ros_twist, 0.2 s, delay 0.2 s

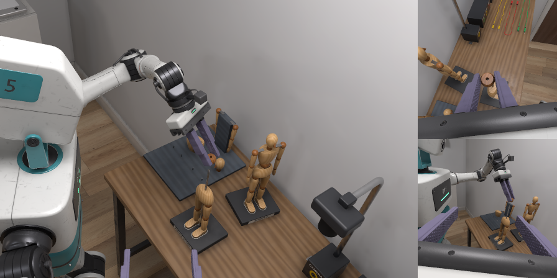R 335 -265 443, 6 98 -21, 100 -6 -3, 128. L 497 79 358, 46 -37 -81, -63 -77 0, 31. Base. Camera 270 -758 1346, 17 67 -73, 99 -13 11

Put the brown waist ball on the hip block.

right_twist: {linear: {x: 0.000, y: 0.000, z: 0.000}, angular: {x: 0.00, y: 0.00, z: 0.00}}
right_gripper: {position: 0.128}
left_twist: {linear: {x: 0.002, y: -0.002, z: -0.049}, angular: {x: 0.00, y: 0.00, z: 0.00}}
left_gripper: {position: 0.028}
cmd_vel: {linear: {x: 0.000, y: 0.000}, angular: {z: 0.00}}
